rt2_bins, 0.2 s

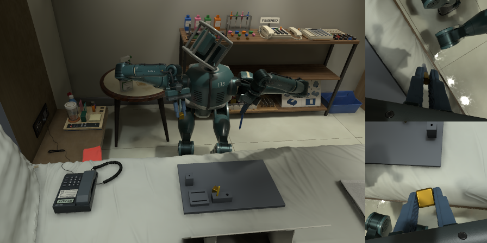R 412 -155 818, 44 20 -88, 41 -91 0, 24. L 355 153 816, -16 -20 -97, -81 59 1, 9. Base. Camera 1479 -144 1547, -81 0 -59, -3 100 4

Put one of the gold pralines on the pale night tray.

0 128 128 128 128 128 128 202 128 128 128 128 128 128 237 125 121 111
